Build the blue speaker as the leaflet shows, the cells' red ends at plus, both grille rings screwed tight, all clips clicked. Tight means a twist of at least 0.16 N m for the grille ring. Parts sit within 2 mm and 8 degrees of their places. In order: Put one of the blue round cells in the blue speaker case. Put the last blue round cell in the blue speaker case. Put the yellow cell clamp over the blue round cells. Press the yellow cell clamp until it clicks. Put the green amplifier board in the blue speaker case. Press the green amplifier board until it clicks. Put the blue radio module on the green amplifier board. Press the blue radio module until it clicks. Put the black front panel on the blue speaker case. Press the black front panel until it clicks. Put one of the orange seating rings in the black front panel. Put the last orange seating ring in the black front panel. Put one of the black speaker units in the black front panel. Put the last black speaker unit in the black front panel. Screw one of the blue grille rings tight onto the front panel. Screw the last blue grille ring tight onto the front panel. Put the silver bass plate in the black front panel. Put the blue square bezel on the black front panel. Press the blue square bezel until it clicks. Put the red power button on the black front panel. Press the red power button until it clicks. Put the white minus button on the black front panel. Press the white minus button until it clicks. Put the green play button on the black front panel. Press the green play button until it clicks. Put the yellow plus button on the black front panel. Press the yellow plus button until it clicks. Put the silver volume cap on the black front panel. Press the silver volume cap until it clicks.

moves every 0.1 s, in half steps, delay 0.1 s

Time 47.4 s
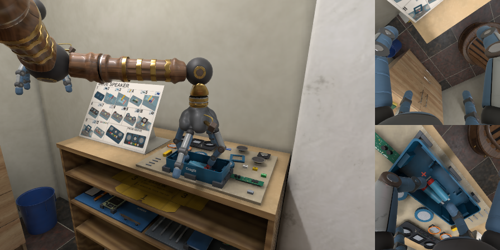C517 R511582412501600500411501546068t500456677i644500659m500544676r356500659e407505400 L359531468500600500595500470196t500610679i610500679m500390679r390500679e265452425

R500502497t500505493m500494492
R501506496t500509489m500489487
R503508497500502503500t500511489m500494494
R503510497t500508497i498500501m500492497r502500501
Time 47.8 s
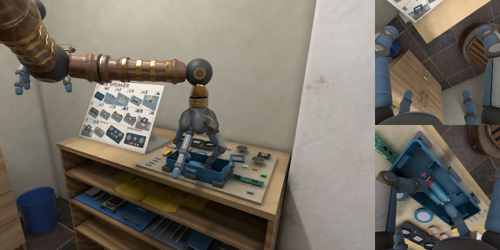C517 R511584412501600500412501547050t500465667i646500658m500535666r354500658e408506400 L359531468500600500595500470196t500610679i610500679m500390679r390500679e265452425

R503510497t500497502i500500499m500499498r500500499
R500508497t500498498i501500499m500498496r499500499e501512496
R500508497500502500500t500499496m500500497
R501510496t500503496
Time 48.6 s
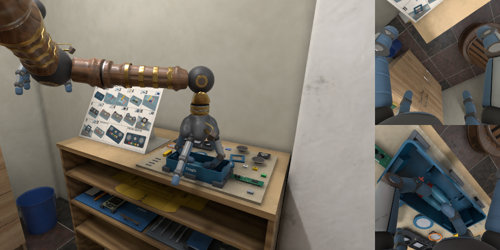C517 R511590412500600500413500549021t500476659i641500662m500517654r359500662e409509399 L359531468500600500595500470196t500610679i610500679m500390679r390500679e265452425

R500526497t500491504
R498528499t500486508m500518511r495500496
R500532497t500486509m500516509
Rt500486511m500517511
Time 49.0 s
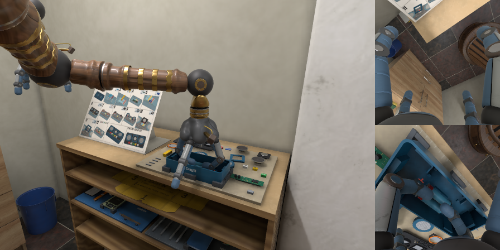C517 R511591412501600500413501549028t500474655i646500657m500522655r354500657e409509399 L359531468500600500595500470196t500610679i610500679m500390679r390500679e265452425

Rt500485512m500519512
Rt500492508i499500501m500508508r501500501
Rt500498505i494500505m500500504r504500503
R500526497t500497506m500501505
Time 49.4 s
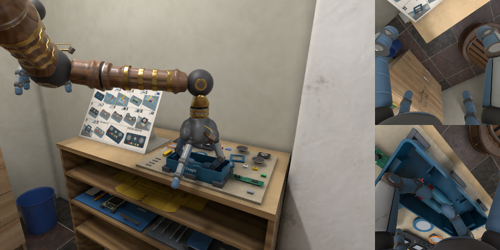C517 R511591412501600500413500549031t500473656i645500659m500524655r355500659e409509399 L359531468500600500595500470196t500610679i610500679m500390679r390500679e265452426

R500516497t500496506i498500502m500505507r501500501
R498506496t500492509i503500497m500511509r497500498
R498496496i505500496m500513510r497500497
R498488496t500490508m500515510
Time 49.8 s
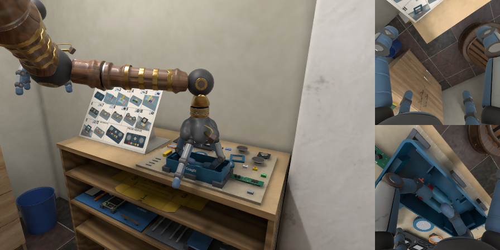C517 R511590412500600500413500549036t500471660i644500659m500527660r355500659e409508399 L359531468500600500595500470196t500610679i610500679m500390679r390500679e265452425

R498482496t500491506m501514509r498500498e500498500
R501484496t500493503m501511506r495500496
Rt500499500m500504502r495500496
Rt500502499m500498498
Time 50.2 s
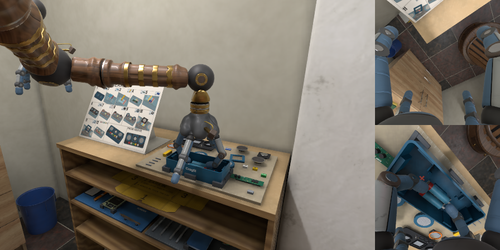C517 R511587412500600500413500549059t500462665i646500657m500540668r354500658e408508399 L359531468500600500595500470196t500610679i610500679m500390679r390500679e265452425

Rm500496497
Rt500501500m500496498
R496488502t500506498m500493497r499500499
R488470511501500498500t500511498m500489497
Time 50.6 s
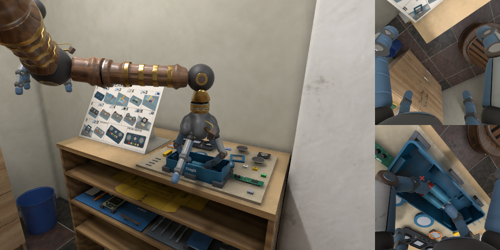C517 R510586412500600500413500549050t500466664i646500657m500535665r355500659e408507400 L359531468500600500595500470196t500610679i610500679m500390679r390500679e265452425

R472462531505500497500m500488498
R447468558508500496500m500490499
R432480576509500495500t500503500
R426496584509500495500m500494500e439492470
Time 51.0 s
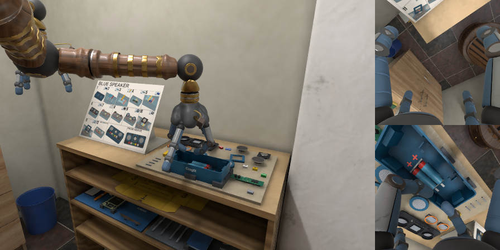C517 R500579425503600505413500549028t500476663i646500657m500523663r356500659e397501397 L359531468500600500595500470196t500610679i610500679m500390679r390500679e265452425

R424508583509498495500t500506500m500495500e446502468
R427514580509498495500e453498472
R441520565507500498500t500502499i499500500m500496498e468502479
R464528540506500499500t500506496i497500503m500489493r501500501
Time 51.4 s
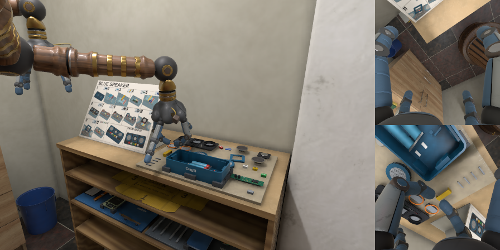C517 R484582443506599511412500548018t500481663i646500658m500518663r356500659e386501390 L359531468500600500595500470196t500610679i610500679m500390679r390500679e265452425

R485526519t500501500i500500499m500501500r498500498
R496512505i501500499m500503502
hold
Ri505500496
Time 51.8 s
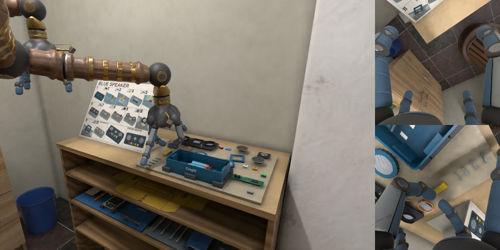C517 R482586446507599512412500548016t500482662i642500661m500518663r356500660e386502389 L359531468500600500595500470196t500610679i610500679m500390679r390500679e265452425

Rr497500497
R503506497i503500497
R504522495
R505528494
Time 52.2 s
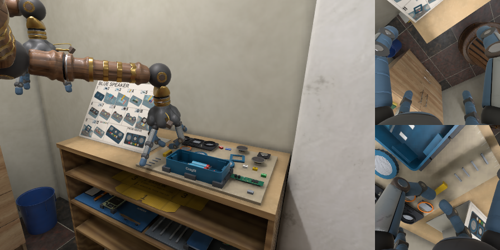C517 R482588445506599512412500548016t500482662i646500657m500518663r356500660e386503389 L359531468500600500595500470196t500610679i610500679m500390679r390500679e265452425

R504524495
R500514497
hold
hold
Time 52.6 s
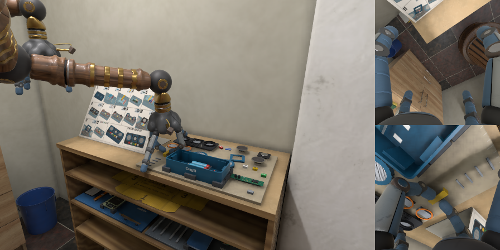C517 R482592445506599512412500548016t500482662i646500657m500518663r356500660e386505389 L359531468500600500595500470196t500610679i610500679m500390679r390500679e265452425

hold
Rt500505500m500495500r498500498
hold
Rt500505500m500495500
Rt500505500m500495499r497500497
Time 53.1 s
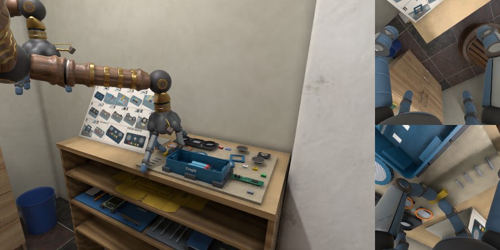C517 R482592445506599512412500548009t500486663i646500657m500515663r357500661e386505389 L359531468500600500595500470196t500610679i610500679m500390679r390500679e265452425

Rt500501499i499500501m500497498
Rt500502497i496500504m500494495r499500499
R501496498i493500506r502500501
R503482497t500504497i492500506m500494496r503500502
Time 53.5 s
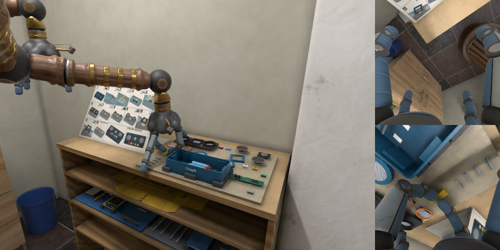C517 R482592445506599512412500548007t500486663i644500659m500513663r359500662e386505389 L359531468500600500595500470196t500610679i610500679m500390679r390500679e265452425

R505462494t500505497i493500506m500494496r504500503
R510442488t500506497i492500506m500493496r502500502
R522436474t500506496i492500506m500492494r502500501e505482509
R538444454i494500504m500491494r502500501e513486513
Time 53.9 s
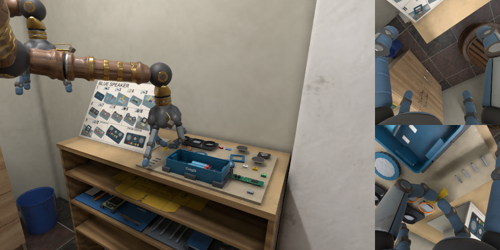C517 R483582443506599513412500548007t500487663i634500667m500514663r367500668e386500390 L359531468500600500595500470196t500610679i610500679m500390679r390500679e265452425

R554462438i499500500r503500502e522492518
R561482426i502500498r507500504e529504519
R562500419e536518516
R562512416
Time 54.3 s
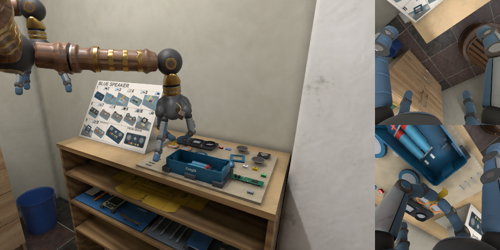C517 R493575431506599513412499548007t500487663i625500674m500514663r370500670e390499393 L359531468500600500595500470196t500610679i610500679m500390679r390500679e265452425

R562520424i505500497r506500503
R564526441
R555530462498502499500r506500503
R532536480
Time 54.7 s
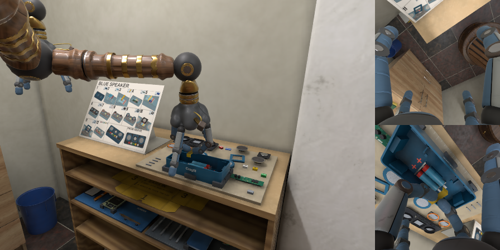C517 R509580415506599513412499548007t500487663i627500672m500514663r379500675e402506398 L359531468500600500595500470196t500610679i610500679m500390679r390500679e265452425

R512530492r504500502
R504512495
hold
hold
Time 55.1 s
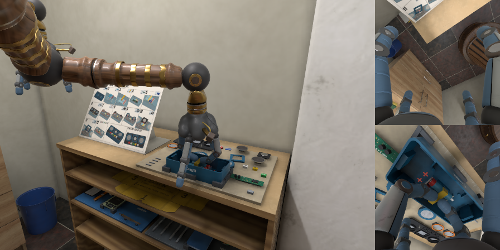C517 R512585413507599512413500549007t500487663i629500671m500514663r383500677e404508397 L359531468500600500595500470196t500610679i610500679m500390679r390500679e264452425

R501500498
R503504500
R505510504
R505514504
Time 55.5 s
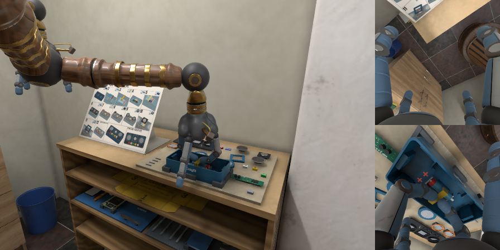C517 R512586413507599512413500549007t500487663i629500671m500514663r383500677e404508397 L359531468500600500595500470196t500610679i610500679m500390679r390500679e265452425

R502512501
R501508498
hold
hold
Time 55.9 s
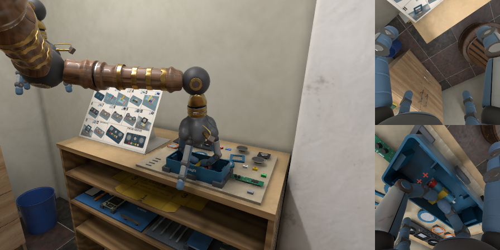C517 R512588414507599512413500549007t500487663i629500671m500514663r383500677e404509397 L359531468500600500595500470196t500610679i610500679m500390679r390500679e265452425

hold
Rt500503498m500495497
R501498498t500501500m500499500
R501496498t500499500m500501500
R501496498t500498500m500502500e501506498
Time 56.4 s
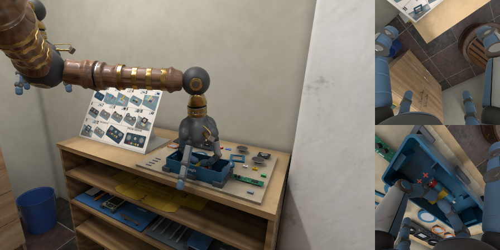C517 R512588414507599512413500549007t500487663i629500671m500514664r383500677e404509397 L359531468500600500595500470196t500610679i610500679m500390679r390500679e265452425

R501494498t500497500m500503500
R501494496t500497500i508500494m500503500r487500493
Ri511500492r483500490
Ri509500493r483500490
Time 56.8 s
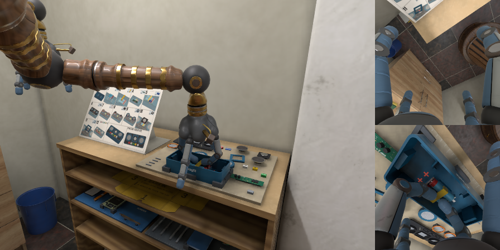C517 R512587414507599512413500549014t500483663i633500668m500517663r373500672e404509397 L359531468500600500595500470196t500610679i610500679m500390679r390500679e265452425

Rr484500489
Ri506500494r487500490
R501500498499500502500t500503500i509500493m500496500r490500492
R502498501488500508500t500505500m500494500
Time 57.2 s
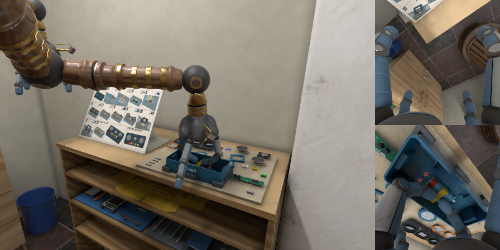C517 R512587414507599512413500549014t500483663i640500663m500517663r358500661e404509397 L359531468500600500595500470196t500610679i610500679m500390679r390500679e265452425

R502500504479498513500t500505500
R503506503482498509500t500505500m500494499
R503516500t500505500m500494499
R501520496t500505500m500495500
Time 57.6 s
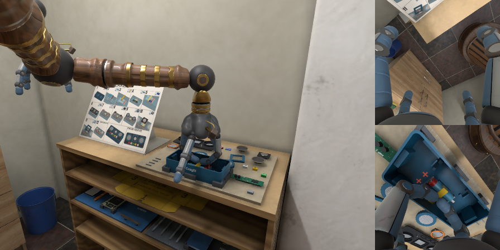C517 R512588415500600500412500548000t500490662i646500658m500510662r354500658e409508400 L359531468500600500595500470196t500610679i610500679m500390679r390500679e265452425

R499528494t500502499i499500501m500496498r501500501
R499536494t500508493i494500505m500486489r504500504
R501540496t500514488i492500506m500477480r507500506
R501538496t500515489i492500506m500475480r508500507
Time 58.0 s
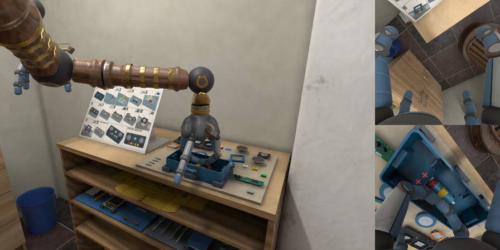C517 R512589415501600501412501548000t500494657i641500662m500507657r357500661e410509400 L359531468500600500595500470196t500610679i610500679m500390679r390500679e265452425

Ri492500506m500476482r508500506
Rt500514492i492500506r508500506
Ri492500505r508500506
R502532494i493500504m500477483r507500505
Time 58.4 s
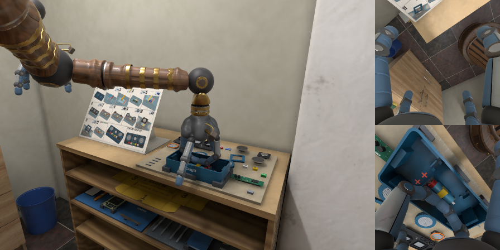C517 R512590415501600501412500548000t500494657i633500668m500507657r366500667e410509400 L359531468500600500595500470196t500610679i610500679m500390679r390500679e265452426

R502520494t500508496i501500500m500483489r501500500
R502506494t500498502i510500493m500497499r493500495
R502496494t500490505i516500488m500508504r486500489
R502490494t500490505i513500490m500509505r488500491e501500498
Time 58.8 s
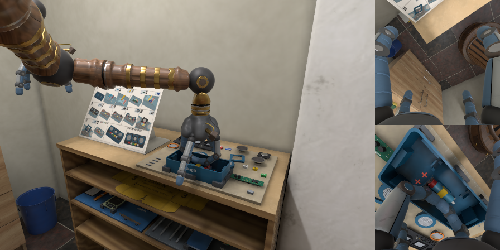C517 R512589415500600500412500548000t500491659i638500664m500508659r362500665e410508400 L360531468500600500595500470196t500610679i610500679m500390679r390500679e265452425

Re501502498
Ri503500497r495500496
R500502497r495500496
R501506498
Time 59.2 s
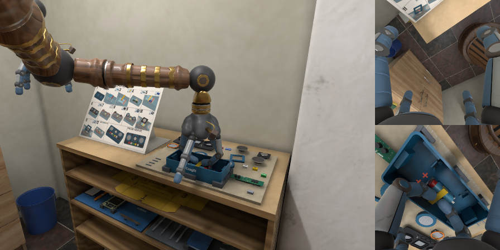C517 R512588415500600500412500548012t500484663i645500658m500516663r357500660e410508400 L359531468500600500595500470196t500610679i610500679m500390679r390500679e265452425

hold
Rr498500498
hold
hold
Rt500505500m500495500r498500498
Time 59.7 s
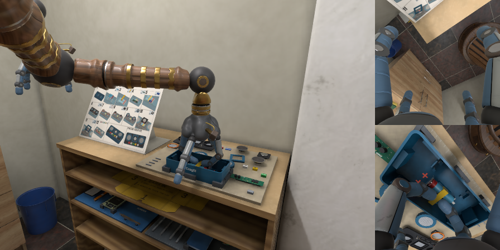C517 R512589415500600500412500548012t500484663i646500657m500516663r356500659e410509400 L359531468500600500595500470196t500610679i610500679m500390679r390500679e265452425

hold
Rt500505500m500495500
Rt500501499i500500501m500498498r498500498
Rt500503497i498500503m500494495r501500500
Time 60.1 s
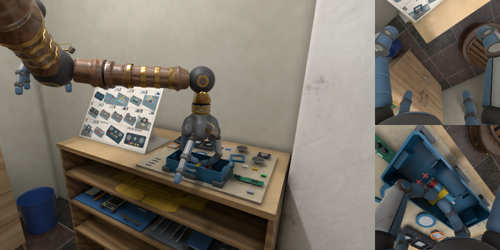C517 R512589415500600500412500548008t500486664i646500657m500514664r357500660e410508400 L359531468500600500595500470196t500610679i610500679m500390679r390500679e265452425

Rt500503496i493500506r505500504
R500500497r506500505
R500496497i491500507r504500503
Ri496500503r503500502
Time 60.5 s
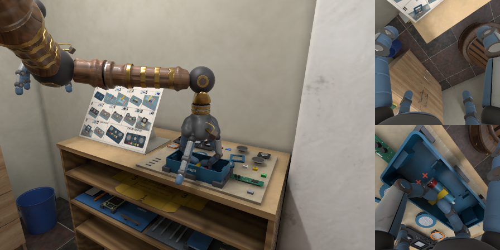C517 R512589415500600500412500548007t500486663i634500667m500513663r365500667e409508400 L359531468500600500595500470196t500610679i610500679m500390679r390500679e265452425

R501496498i499500501
hold
hold
R501496498t500503498i500500499m500497497r498500498
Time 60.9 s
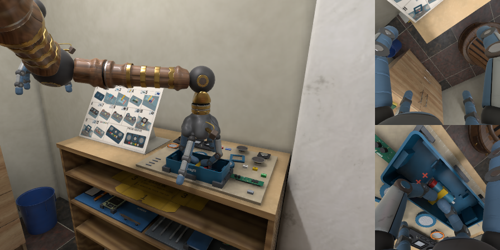C517 R512588415500600500412500548007t500486663i632500669m500513663r371500671e409508400 L359531468500600500595500470196t500610679i610500679m500390679r390500679e265452425

R501494498t500501499i499500501m500499499r499500499
Rt500499500m500501500r499500499
R501492496t500498500m500502500
R506482492t500493501i506500496m500507501r489500492
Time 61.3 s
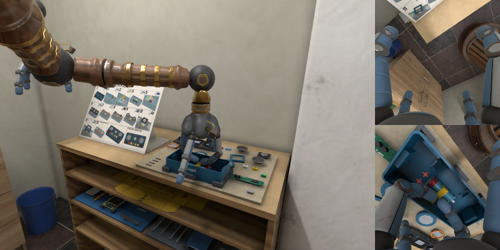C517 R512587415500600500412500548008t500485663i632500669m500513663r375500674e409508400 L359531468500600500595500470196t500610679i610500679m500390679r390500679e265452425

R516472490500502500500t500494500i510500492m500507500r490500493
R542472477500506503500i509500493m500506500r483500488
R566476464500508503500i509500493r488500491e565498522
R584486455500510500500i506500495e577506520
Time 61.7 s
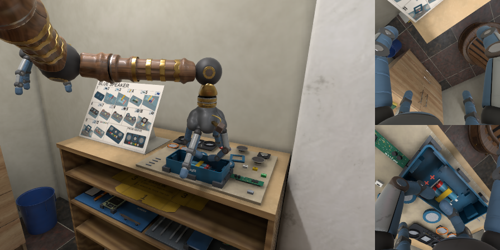C517 R520581410499600500414499551021t500479663i642500661m500520663r364500666e418506403 L359531468500600500595500470196t500610679i610500679m500390679r390500679e265452425

R589492452500512500500r495500496e584506517
R590496450500512500500i502500498r495500496
R589500449501512498500r495500496
R585506453501510498500i501500499r495500496
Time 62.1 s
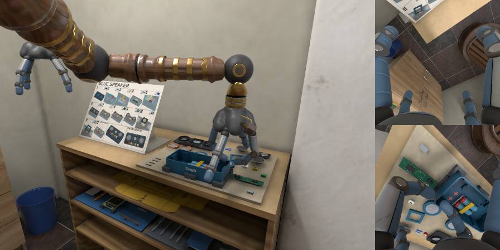C517 R540581400499600500419499559022t500479663i644500660m500521663r359500662e438506407 L359531468500600500595500470196t500610679i610500679m500390679r390500679e264452425

R580514460500510500500i503500497r495500495
R557524472
R528528484500502497500r496500496
R509518492r497500497
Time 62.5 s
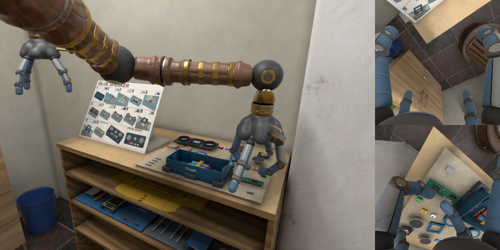C517 R553585394499600500422499562022t500479663i644500660m500521663r358500661e450507407 L359531468500600500595500470196t500610679i610500679m500390679r390500679e264452425

Rr497500497e498512496
hold
Rr497500497
R501502498r497500497
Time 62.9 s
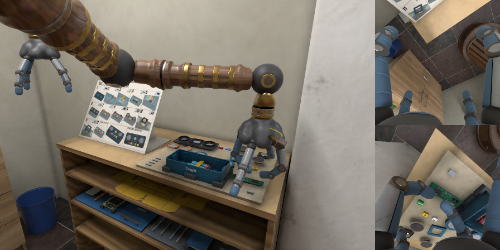C517 R553586393500600500422500563022t500479663i643500660m500521663r360500663e451509406 L359531468500600500595500470196t500610679i610500679m500390679r390500679e264452425

R501514498r497500497
R501526498r497500497
R500526497r497500497
R500520497
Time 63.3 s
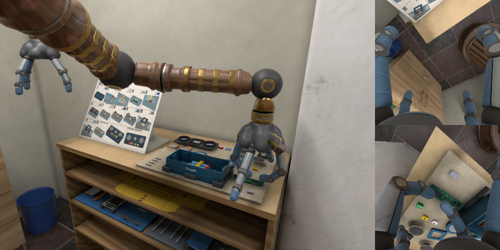C517 R553591394500600500422500563022t500479663i643500660m500521663r362500665e451511406 L359531468500600500595500470196t500610679i610500679m500390679r390500679e264452425

R500510497r495500496
Rr494500495
hold
Rr495500496
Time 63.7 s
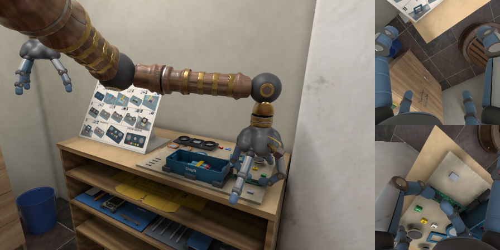C517 R553592394500600500422500562022t500479663i643500660m500521663r360500663e450512405 L359531468500600500595500470196t500610679i610500679m500390679r390500679e264452425

Rt500502500i502500498m500498500r494500495
Rt500505500m500495500
hold
Rt500502500i503500497m500495500
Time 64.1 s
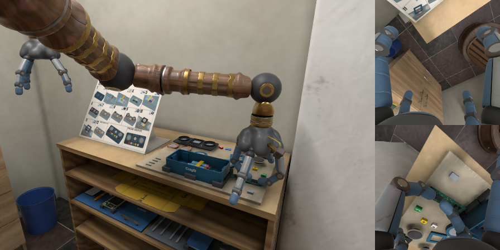C517 R553592393500600500422500563015t500483663i642500661m500517663r355500659e450512405 L359531468500600500595500470196t500610679i610500679m500390679r390500679e264452425

Rm500499500
R501502498t500502498i503500498m500497497r500500499
Rt500505496i499500501m500494495r503500503
Rt500506496i494500505m500492494r507500506
R501498498i492500506r508500506
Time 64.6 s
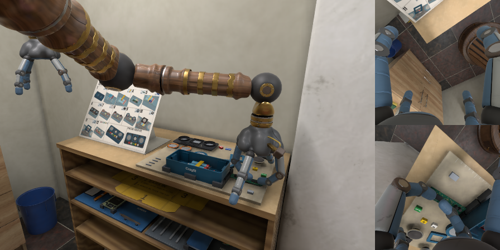C517 R553592394500600500422500562015t500483663i643500661m500517663r359500662e451512405 L359531468500600500595500470196t500610679i610500679m500390679r390500679e264452425

R501486498i491500507r509500507
R500468497i493500505r507500505
R497442497i492500505r507500505
R493424499m502492495r504500503e495468512
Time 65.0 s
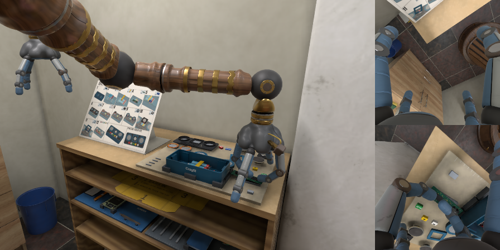C517 R553587394500600500422500563013t500484662i632500669m499517663r368500669e450508407 L359531468500600500595500470196t500610679i610500679m500390679r390500679e264452425

R483426502i494500504r503500502e487472510
R469440506499496502500i493500504r501500500
R447470511499492502500
R424498517499490502500i497500501
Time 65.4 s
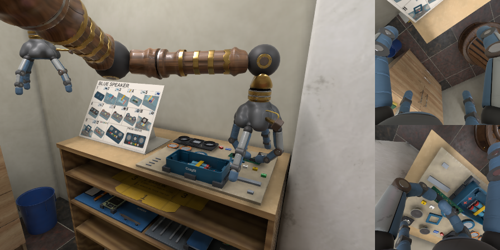C517 R547572395500600500421500561013t500484662i624500674m499517663r374500673e442503409 L359531468500600500595500470196t500610679i610500679m500390679r390500679e264452425

R407510522497488503500i498500501e409510487
R400514524497486503500i497500501e404512481
R400522524497486503500e405512476
R408530520497488503500e414514473
